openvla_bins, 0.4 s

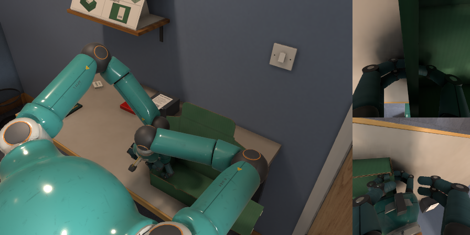R -111 157 1074, -11 42 90, -85 -51 14, 41, tips 0 -39 136, 12 20 130, -12 19 130. L -62 218 1142, -2 80 61, 77 40 -50, 5, tips 0 14 129, 12 -9 130, -12 -7 129. Base. Camera 871, 2 -79 -61

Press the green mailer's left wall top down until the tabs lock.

126 127 124 124 132 124 51 128 144 123 128 128 128 128 128 128 128 128 127 128 128 128 18 128 133 129 128 124 129 128 124 130 128 128 128
